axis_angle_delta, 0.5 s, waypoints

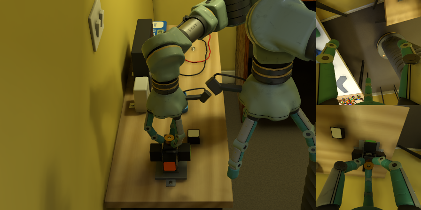R 621 -64 107, 0 0 -100, 64 77 0, 22, tips 0 -18 146, 17 10 147, -17 10 146. L 512 230 305, 0 0 -100, 0 -100 0, 142, tips 0 82 147, 71 -41 147, -71 -41 147. Camera 783 786 862, -13 -79 -60, -97 21 -7

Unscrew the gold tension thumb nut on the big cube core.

right position: 0.0 0.0 0.0; rotation: 0.00 0.00 1.00 32.7; gripper: 0.4; thumb: 0.0 1.1 -0.5; index: -1.4 -0.9 -0.8; middle: 1.3 -0.7 -0.6
left rotation: 0.97 -0.19 -0.15 0.1
